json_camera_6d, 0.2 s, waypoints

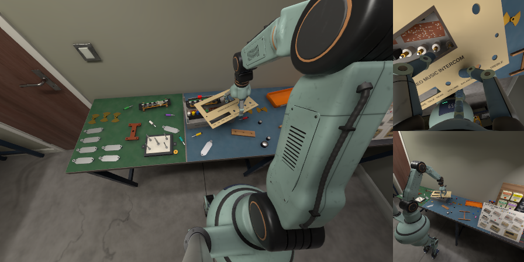R 219 -138 700, 16 47 87, 87 34 -34, 71, tips 0 -57 146, 2 8 139, -56 34 147. Base. Head -5 60. Camera 713, 0 -50 -87
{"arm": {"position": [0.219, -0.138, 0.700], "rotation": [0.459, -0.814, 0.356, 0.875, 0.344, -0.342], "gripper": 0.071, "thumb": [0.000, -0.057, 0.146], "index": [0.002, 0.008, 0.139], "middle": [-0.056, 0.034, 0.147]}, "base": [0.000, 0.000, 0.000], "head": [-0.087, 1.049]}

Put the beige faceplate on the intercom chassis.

{"arm": {"position": [0.203, -0.142, 0.705], "rotation": [0.513, -0.786, 0.344, 0.846, 0.393, -0.361], "gripper": 0.056, "thumb": [-0.001, -0.037, 0.145], "index": [0.001, 0.009, 0.140], "middle": [-0.035, 0.009, 0.145]}, "base": [0.000, 0.000, 0.000], "head": [-0.090, 1.046]}
